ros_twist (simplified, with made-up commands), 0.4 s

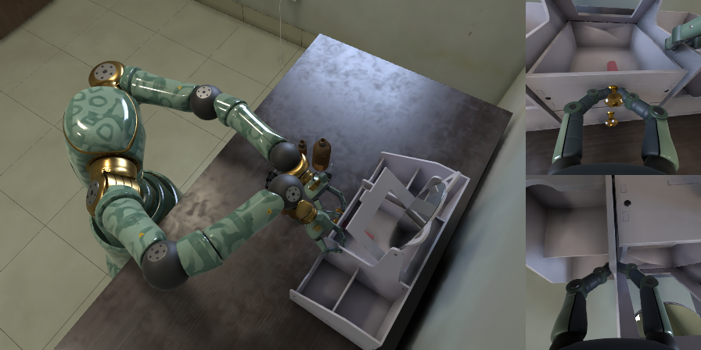R 547 -382 127, 53 -53 -67, 71 70 0, 0, tips 0 -4 95, 0 5 96. L 576 -295 98, 56 -77 -31, -81 -59 0, 4, tips 0 9 94, 0 -6 94. Camera 396 -621 918, 3 48 -87, 98 -18 -6

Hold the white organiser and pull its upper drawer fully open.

right_twist: {linear: {x: 0.005, y: -0.005, z: -0.002}, angular: {x: 0.00, y: 0.00, z: 0.02}}
right_gripper: {position: 0.000}
right_thumb: {thumb_x: 0.000, thumb_y: 0.000, thumb_z: 0.000}
right_index: {index_x: 0.000, index_y: 0.000, index_z: 0.000}
left_twist: {linear: {x: -0.011, y: 0.006, z: 0.004}, angular: {x: 0.02, y: 0.02, z: 0.02}}
left_gripper: {position: 0.000}
left_thumb: {thumb_x: 0.000, thumb_y: 0.000, thumb_z: 0.000}
left_index: {index_x: 0.000, index_y: 0.000, index_z: 0.000}
